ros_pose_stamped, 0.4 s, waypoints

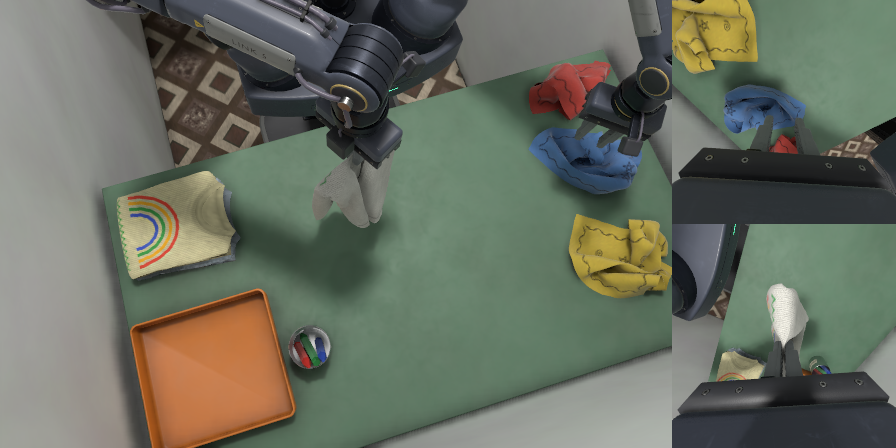R 387 -90 302, 1 0 -100, 86 50 0, 4. L 424 351 162, 0 0 -100, -63 -77 0, 30. Base. Camera 653 -196 984, -24 7 -97, 29 96 0
right_pose: {position: {x: 0.3872, y: -0.0895, z: 0.3023}, orientation: {x: 0.498, y: 0.867, z: 0.000, w: 0.004}}
right_gripper: {position: 0.0040}
left_pose: {position: {x: 0.4238, y: 0.3508, z: 0.1616}, orientation: {x: 0.942, y: -0.337, z: -0.001, w: 0.000}}
left_gripper: {position: 0.0304}
base: {forward: 0.0000, left: 0.0000, turn_left: 0.000}

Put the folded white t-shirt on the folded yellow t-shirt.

right_pose: {position: {x: 0.3814, y: -0.1281, z: 0.3022}, orientation: {x: 0.676, y: 0.737, z: -0.005, w: 0.004}}
right_gripper: {position: 0.0000}
left_pose: {position: {x: 0.4238, y: 0.3509, z: 0.1615}, orientation: {x: 0.942, y: -0.337, z: -0.001, w: 0.000}}
base: {forward: 0.0002, left: -0.0002, turn_left: 0.000}
